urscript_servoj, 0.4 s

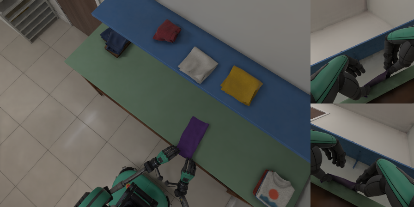R joints 36 43 -71 98 -105 -61 141, 544 -76 23, 93 34 -14, 13 4 99, 0, tips 16 35 126, 22 48 125, 3 49 126, -12 47 122, -28 49 109. L joints 4 1 -21 94 -2 34 -1, 544 8 22, 93 -35 -14, -13 5 -99, 35, tips 15 -22 125, 21 -72 126, 4 -72 126, -12 -73 122, -28 -75 109. Torso joints 167. Base. Camera 450 109 1219, 21 16 -96, 60 -80 0
servoj([0.6337, 0.7495, -1.2335, 1.7091, -1.8361, -1.0724, 2.4657]) # right
rq_move(255) # right
set_thumb([0.016, 0.035, 0.126]) # right
set_index([0.022, 0.048, 0.125]) # right
set_middle([0.003, 0.049, 0.126]) # right
set_ring([-0.012, 0.047, 0.122]) # right
set_little([-0.028, 0.049, 0.109]) # right
servoj([0.0629, 0.0160, -0.3698, 1.6416, -0.0329, 0.5963, -0.0119]) # left
rq_move(161) # left
set_thumb([0.015, -0.022, 0.125]) # left
set_index([0.021, -0.072, 0.126]) # left
set_middle([0.004, -0.072, 0.126]) # left
set_ring([-0.012, -0.073, 0.122]) # left
set_little([-0.028, -0.075, 0.109]) # left
set_torso([0.167])
set_base([0.000, 0.000, 0.0000])

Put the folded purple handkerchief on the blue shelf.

set_thumb([0.015, 0.048, 0.122]) # right
set_index([0.021, 0.045, 0.123]) # right
set_middle([0.004, 0.045, 0.124]) # right
servoj([0.0336, -0.0296, -0.3505, 1.6850, -0.0385, 0.5671, -0.0612]) # left
set_thumb([0.015, -0.021, 0.125]) # left
